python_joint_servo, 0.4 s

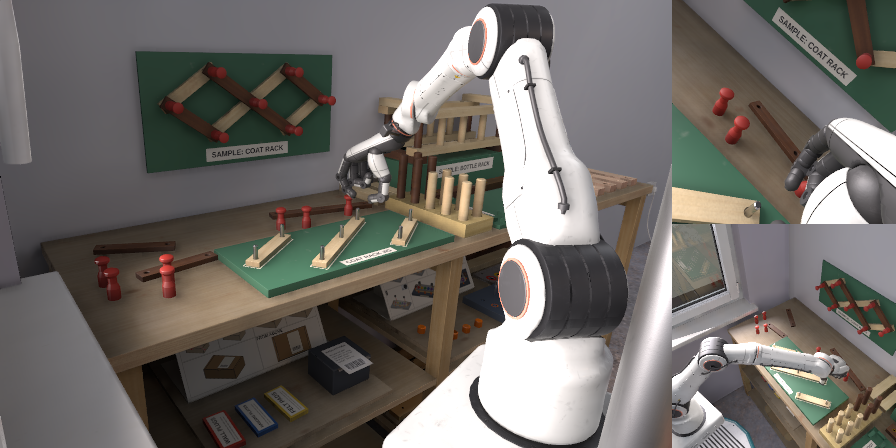R joints 43 32 81 23 51 -77, 646 -398 71, 0 1 -100, 100 -2 0, 21, tips 24 36 155, 24 97 156, 9 62 105, -14 57 92, -30 56 84. Torso joints 371. Base. Camera -72 601 444, 59 -74 -34, -77 -63 3
arm.servo_j([0.748, 0.566, 1.411, 0.397, 0.887, -1.338])
arm.gripper.move(0.021)
arm.move_thumb(0.024, 0.036, 0.155)
arm.move_index(0.024, 0.097, 0.156)
arm.move_middle(0.009, 0.062, 0.105)
arm.move_ring(-0.014, 0.057, 0.092)
arm.move_little(-0.030, 0.056, 0.084)
torso.move(0.371)
base.move(0.000, 0.000, 0.000)

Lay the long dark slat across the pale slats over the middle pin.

arm.servo_j([0.630, 0.734, 1.168, 0.144, 0.736, -0.730])
arm.move_middle(0.009, 0.062, 0.104)
arm.move_ring(-0.014, 0.057, 0.093)
